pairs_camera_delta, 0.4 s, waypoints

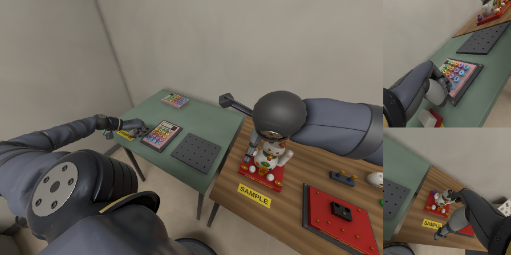R 195 60 414, 0 72 69, 67 -51 53, 96, tips 15 -12 123, 21 106 124, 4 106 125, -13 107 122, -28 104 102. L -255 45 755, 33 62 71, -82 56 -11, 0, tips 21 -44 80, 17 -47 124, 6 -44 75, -10 -40 66, -22 -39 60. Base. Camera 600, 0 -72 -69

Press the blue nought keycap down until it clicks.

R: position x=+0 y=+0 z=+0 | L: position x=+0 y=+13 z=+13 rotation rx=+0.0 ry=+0.0 rz=-0.1 thumb thumb_x=+0 thumb_y=+0 thumb_z=+0 index index_x=+0 index_y=+0 index_z=+0 middle middle_x=+0 middle_y=+0 middle_z=+0 ring ring_x=+0 ring_y=+0 ring_z=+0 little little_x=+0 little_y=+0 little_z=+0 | base forward=+0 left=+0 turn_left=+0.0
